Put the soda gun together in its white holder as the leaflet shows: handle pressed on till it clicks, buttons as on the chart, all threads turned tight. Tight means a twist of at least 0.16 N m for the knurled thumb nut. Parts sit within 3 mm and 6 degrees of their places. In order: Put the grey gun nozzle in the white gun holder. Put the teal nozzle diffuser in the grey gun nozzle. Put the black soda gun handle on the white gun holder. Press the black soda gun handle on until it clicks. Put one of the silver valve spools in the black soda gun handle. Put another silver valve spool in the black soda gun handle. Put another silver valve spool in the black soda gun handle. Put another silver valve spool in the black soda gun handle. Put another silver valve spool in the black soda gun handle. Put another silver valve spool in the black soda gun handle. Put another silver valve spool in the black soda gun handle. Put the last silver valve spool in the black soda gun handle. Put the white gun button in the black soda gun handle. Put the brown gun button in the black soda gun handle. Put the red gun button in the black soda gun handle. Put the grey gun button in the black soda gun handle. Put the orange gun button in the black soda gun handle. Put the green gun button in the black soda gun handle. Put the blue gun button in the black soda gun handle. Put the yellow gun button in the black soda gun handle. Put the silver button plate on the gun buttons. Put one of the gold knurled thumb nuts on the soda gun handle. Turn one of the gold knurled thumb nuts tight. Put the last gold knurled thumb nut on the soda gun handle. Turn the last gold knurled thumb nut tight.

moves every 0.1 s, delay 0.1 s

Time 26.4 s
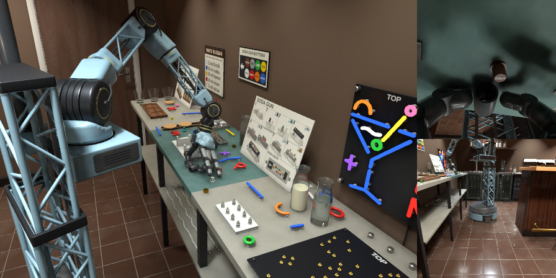C521 R485658557474590464570492429034t500470657i530625657m500528660r470624657e430506579

Rm500495500
Rt500498500m500499500
Rt500500499i500498501m500497499r500498502
Rt500502499i500494505m500495498r500493506
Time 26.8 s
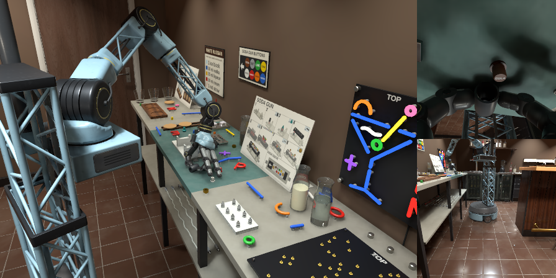C521 R485658557474590464570492429029t500472658i530624657m500524660r470624657e430506579

Ri500493506
Rt500504499i500492506m500495498r500492506
Rt500504499i500492506m500495498r500492506
Ri500492506r500492506
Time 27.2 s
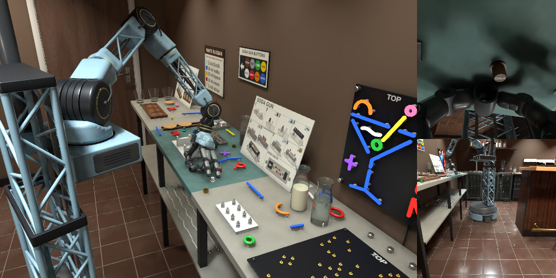C521 R485658557474590464570492429027t500472657i530617664m500523660r470616664e430506579

Rt500504499i500492505r500492505
Ri500492505r500492505
R499498500i500492505r500492505
R499491500i500492505r500492505
